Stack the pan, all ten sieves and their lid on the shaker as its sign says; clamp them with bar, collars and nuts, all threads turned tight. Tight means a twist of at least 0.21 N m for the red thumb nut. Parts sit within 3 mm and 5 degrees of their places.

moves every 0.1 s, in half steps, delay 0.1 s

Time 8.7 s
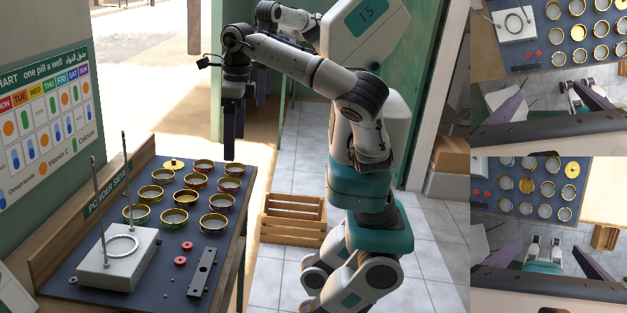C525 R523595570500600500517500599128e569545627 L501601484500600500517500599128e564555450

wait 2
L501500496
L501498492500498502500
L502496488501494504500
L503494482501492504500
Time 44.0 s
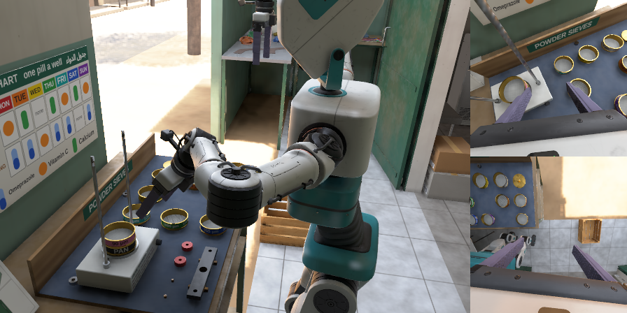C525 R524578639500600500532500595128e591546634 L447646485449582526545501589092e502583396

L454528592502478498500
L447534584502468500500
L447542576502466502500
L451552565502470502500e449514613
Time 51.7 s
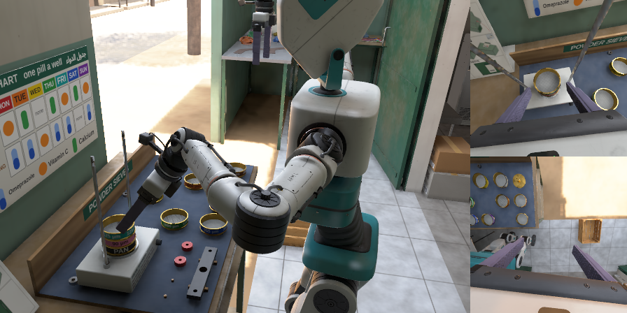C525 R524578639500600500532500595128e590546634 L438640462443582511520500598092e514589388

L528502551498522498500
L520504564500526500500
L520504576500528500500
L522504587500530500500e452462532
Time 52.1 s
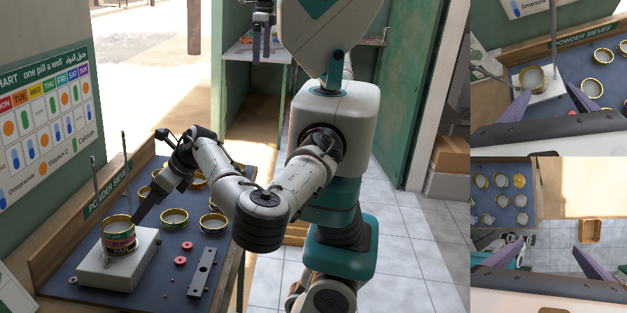C525 R524578639500600500532500595128e590546634 L447640472446582520536500593092e512588389

L526506598500530500500
L533508603500528500500
L542512602502526498500
L546514599502522498500e440462569
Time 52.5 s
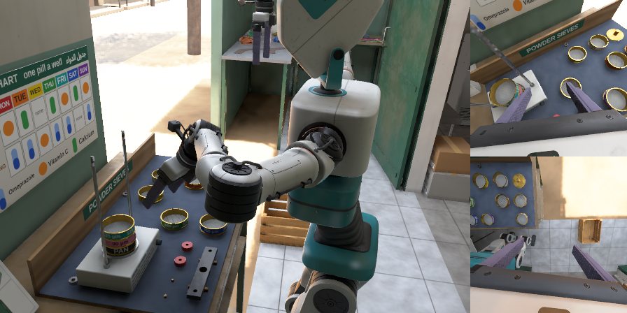C525 R524578639500600500532500595128e591546634 L451641489451582530553501585092e500580398

L548514599502518500500
L550512600500518500500
L550514598500518500500
L551514596502518500500e452486595
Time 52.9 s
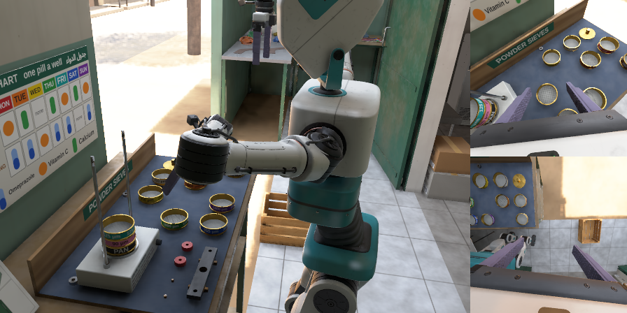C525 R524578639500600500532500595128e591546634 L462644512457582537566500576092e486572416

L553514596502518500500e459488601
L551514596500518500500e465492602
L550514598500518498500e474500607
L551514596502518498500e483504603
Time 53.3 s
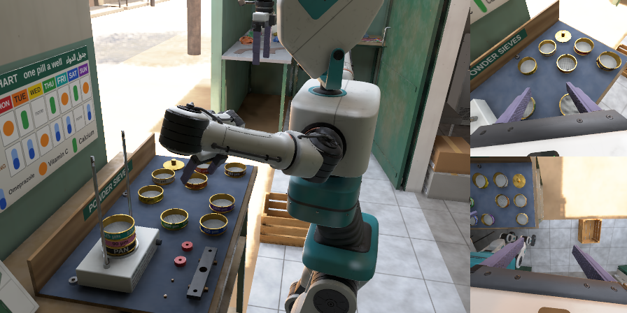C525 R524578639500600500532500595128e591546634 L474648535462582543576501565092e476570439

L551512596502518500500e489506602
L551512596502516500500e495510601
L553512596502516500500e502512598
L553514596500518500500e508516595
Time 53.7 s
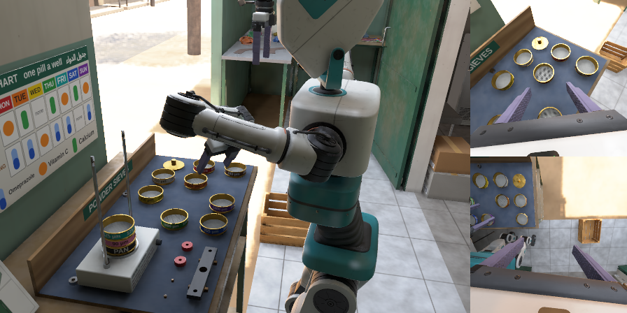C525 R524578639500600500532500595128e591546634 L484651554468582547583500556092e473571462

L551514596500518500500e515516592
L551514596502518500500e520518587
L549520593502518500500e523522581
L546530589502516500500e526530577
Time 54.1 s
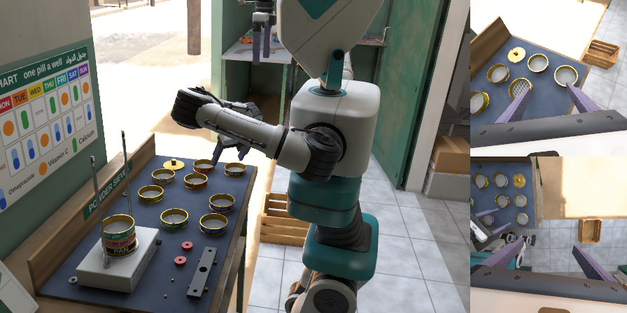C525 R524578639500600500532500595128e591546634 L496654578475582551590500544092e476574483

L533542568502512500500e522534561
L517550541
L503542517500502500500
L499520504
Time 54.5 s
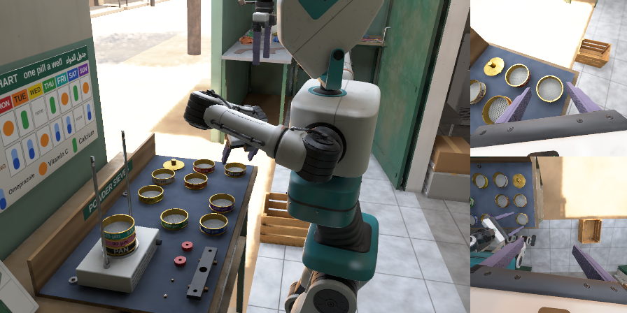C525 R524578639500600500532500595128e591546634 L504663593479582553593500536092e481581496

hold
hold
L498500500
hold
L496500499
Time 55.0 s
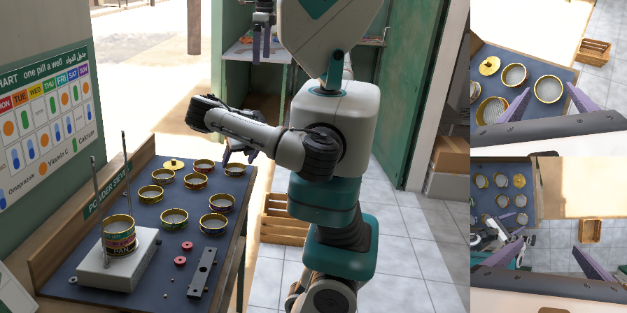C525 R524578639500600500532500595128e590546634 L504665593480582553594500535092e481583497

hold
hold
hold
L497516508500500500508
L493532515
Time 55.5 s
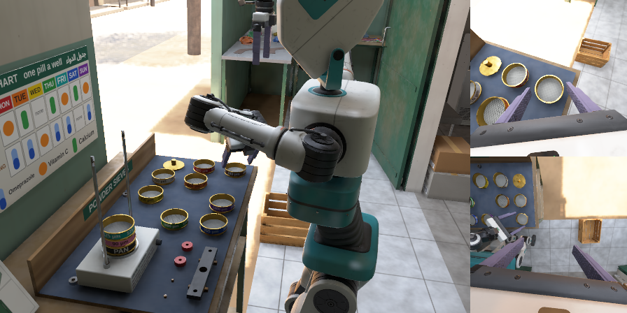C525 R524578639500600500532500595128e590546634 L504665593480582553594500535092e481583497

L493536519
L493532517
L496518510
hold
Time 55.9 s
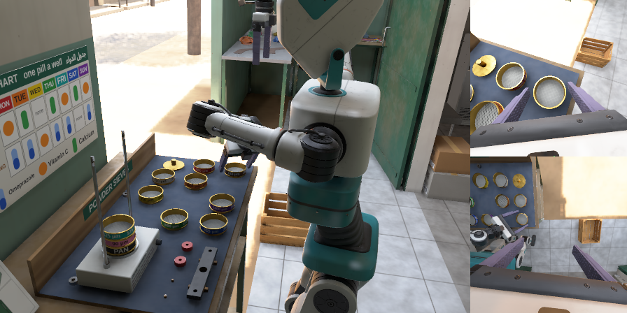C525 R524578639500600500532500595128e590546634 L502672597480582553594500535100e482588500

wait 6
L502500500
hold
hold
hold
L500500500500500500460
L500500500500500500460
L500500500500500500460
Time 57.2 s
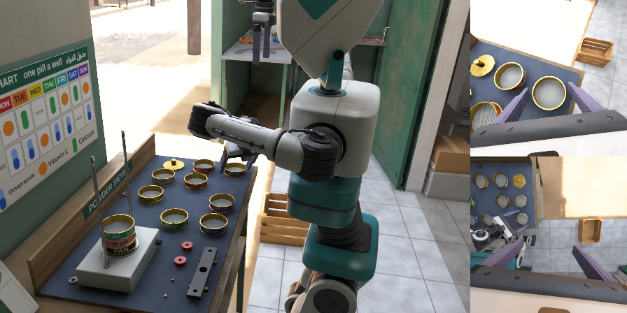C525 R524578639500600500532500595128e590546634 L502673597480582553594500535100e483589500

hold
L500500500500500500460
L500500500500500500490
L500484500500500500490
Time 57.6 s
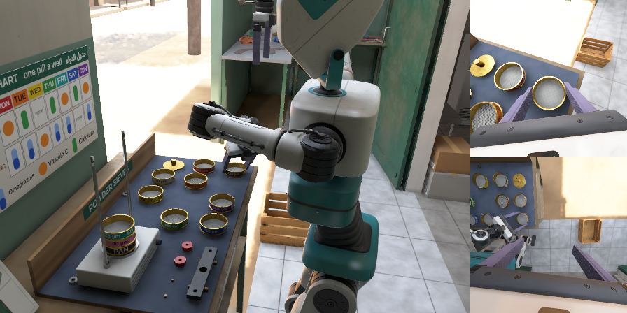C525 R524578639500600500532500595128e590546634 L502673597480582553594500535081e483589500

L500456498500500500490e497468491
L492432487500498500500e491452478
L482422464500494500500e484448461
L468434438500490500500e476450439
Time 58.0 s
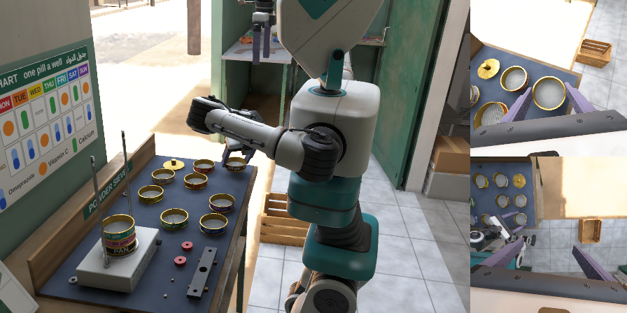C525 R524578639500600500532500595128e591546634 L502665596479582553593500536081e482583498

L459460416500486500500e472460424
L453478405500484500500e472474416
L451484403500484500500e475480411
L450484402498484500500e481480410
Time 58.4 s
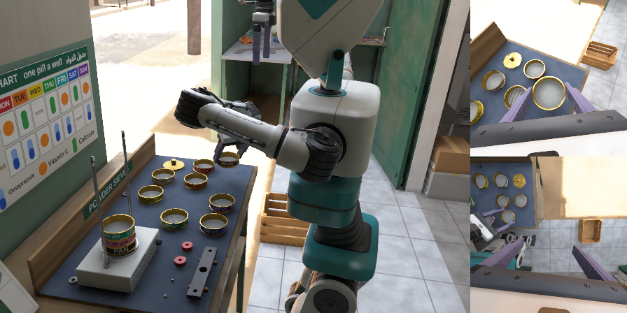C525 R524578639500600500532500595128e591546634 L494654579474582552590500544081e476575482

L450486400498482500500e487482407
L452484401500482500500e494484404
L452484401500482500500e500488403
L450484400498482500500e505490397
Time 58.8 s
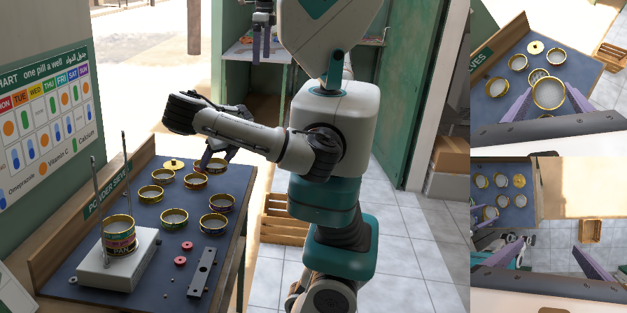C525 R524578639500600500532500595128e591546634 L483651558468582548583500555081e473571462

L450486402498484500500e513494397
L451486403498484500500e522496396
L452484401498482500500e529500397
L452482401500482500500e538504395
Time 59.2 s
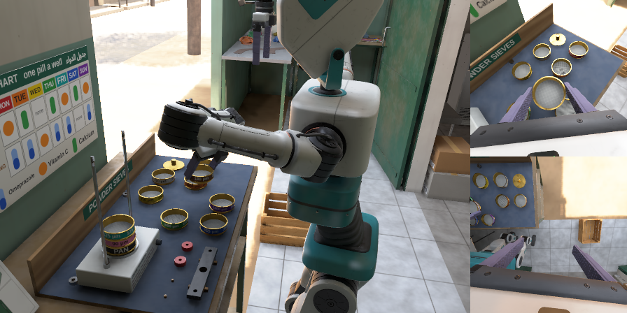C525 R524578639500600500532500595128e591546634 L474648539464582545577500564081e476570438

L452484401500484500500e546510396
L453484403498484500500e551516403
L453484403498482500500e556522410
L454484401500482502500e563524415
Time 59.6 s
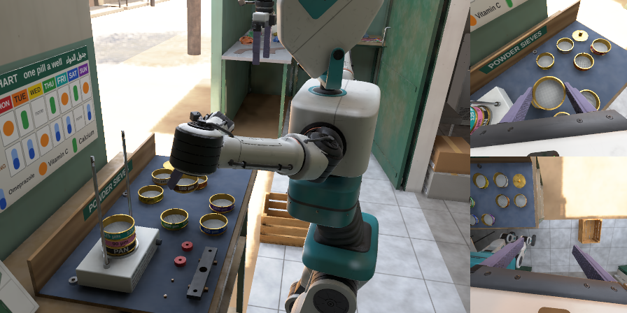C525 R524578639500600500532500595128e591546634 L463644517458582540569499573081e486572415

L454484399500480502500e564532423
L458486398498478500500e562538435
L461488396498474500500e563540442
L468490399500470500500e561536451
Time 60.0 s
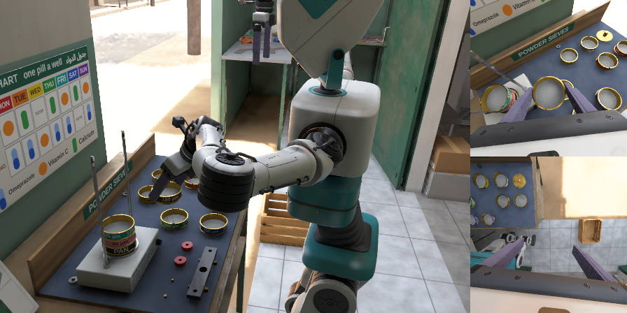C525 R524578639500600500532500595128e591546634 L453640493453582532556500583081e500579398

L475492405500470500500
L477494417498470500500
L475496429498472500500
L469496442498476502500
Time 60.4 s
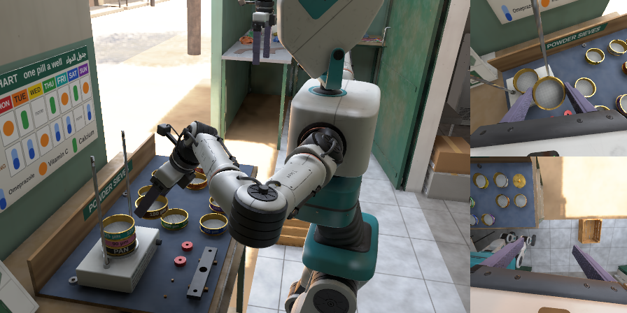C525 R524578639500600500532500595128e591546634 L447638472447582522537499593081e512587389

L461498457500480502500
L450500473500484500500
L443502488500488500500
L445502499500490500500
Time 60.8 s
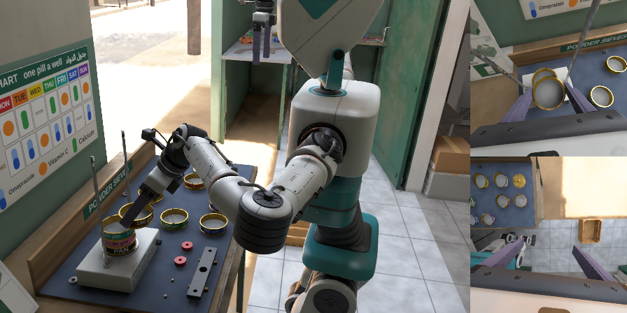C525 R524578639500600500532500595128e591546634 L438638462444582513522500598081e513588389

L451502504
L464500506500498502500
L485500504500498502500
hold
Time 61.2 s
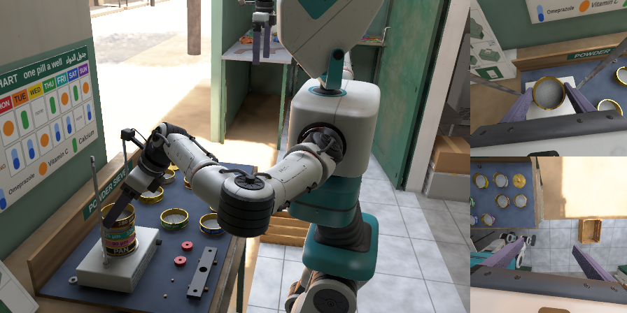C525 R524578639500600500532500595128e591546634 L428639463444582510517500599081e506584393

hold
hold
L500508500
L500516500
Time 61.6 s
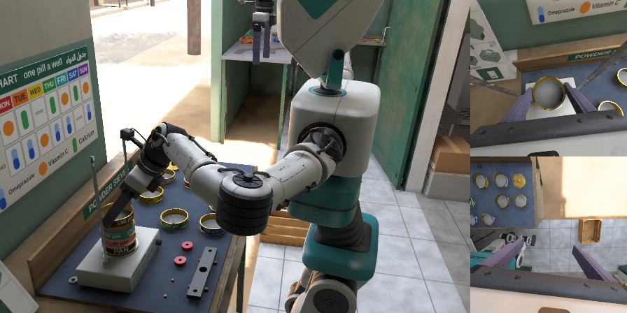C525 R524578639500600500532500595128e591546634 L428639463443582509516500599081e506584393

L500520500
L500518502
hold
L500502500
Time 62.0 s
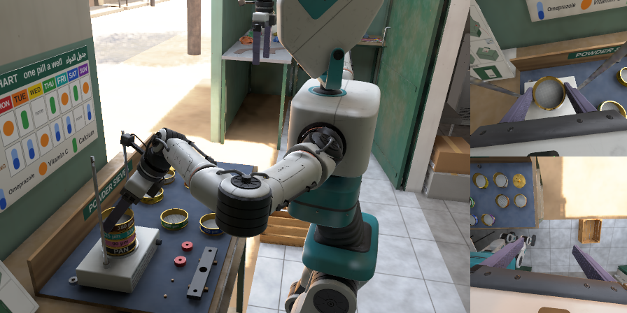C525 R524578639500600500532500595128e591546634 L428642463443582509516500599081e506585393

hold
hold
L500502500500500498511
hold
L500502500500500500500
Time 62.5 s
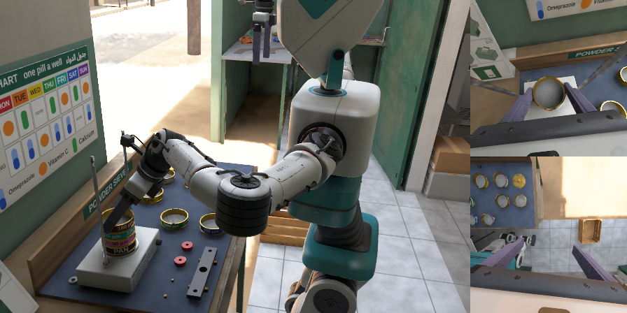C525 R524578639500600500532500595128e591546634 L428643463444582509516500599081e506585393

hold
hold
hold
L508490499
L519472495
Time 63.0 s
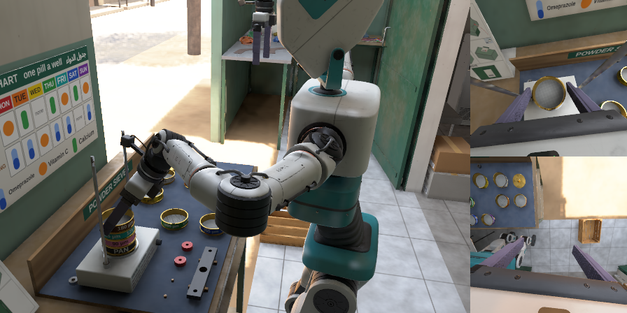C525 R524578639500600500532500595128e591546634 L428643463443582509516500599092e506585393

L532462493
L540466493500502500500
L545476495500506500500
L551488498500508500500
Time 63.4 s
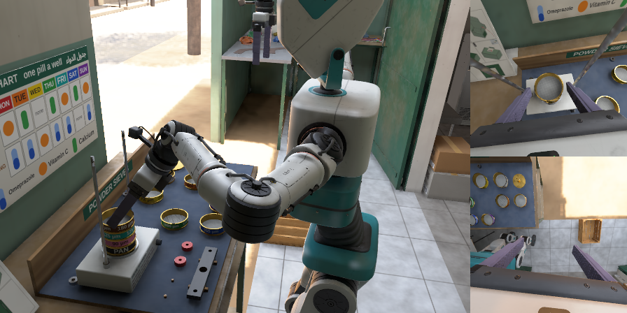C525 R524578639500600500532500595128e591546634 L434636462443582510517500599092e510586390

L549496510500512500500
L540500527500516498500
L529502545500520498500
L521504556498522500500
